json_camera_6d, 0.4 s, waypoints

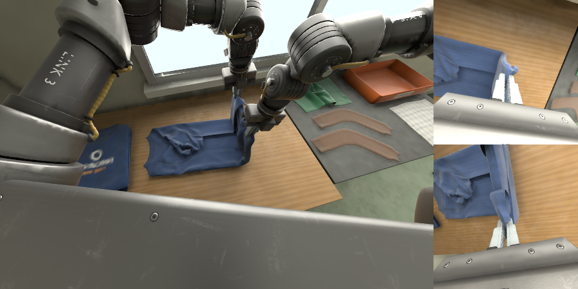R 117 -41 506, -20 47 86, 96 -7 26, 6. L 84 -204 594, 7 39 92, 98 -20 0, 7. Base. Head 6 60. Camera 618, 0 -50 -87
{"right": {"position": [0.117, -0.041, 0.506], "rotation": [-0.182, -0.879, 0.442, 0.962, -0.067, 0.264], "gripper": 0.006}, "left": {"position": [0.084, -0.204, 0.594], "rotation": [-0.185, -0.899, 0.397, 0.980, -0.200, 0.005], "gripper": 0.007}, "base": [0.000, 0.000, 0.000], "head": [0.100, 1.051]}

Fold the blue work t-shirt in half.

{"right": {"position": [0.130, -0.038, 0.504], "rotation": [-0.148, -0.884, 0.443, 0.968, -0.037, 0.248], "gripper": 0.006}, "left": {"position": [0.104, -0.202, 0.592], "rotation": [-0.149, -0.904, 0.401, 0.985, -0.169, -0.014], "gripper": 0.007}, "base": [0.000, 0.000, 0.019], "head": [0.098, 1.051]}
